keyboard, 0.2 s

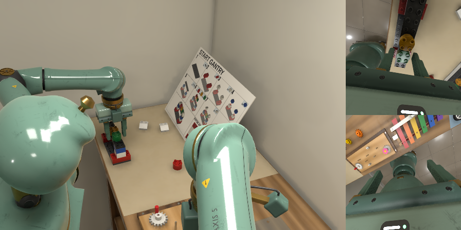R 62 503 366, 0 100 0, 10 0 -99, 110. L -185 732 1016, 0 100 1, 92 -1 39, 44. Base. Camera 821, 1 54 84, 100 -1 0

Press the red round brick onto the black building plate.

L> r11 s1
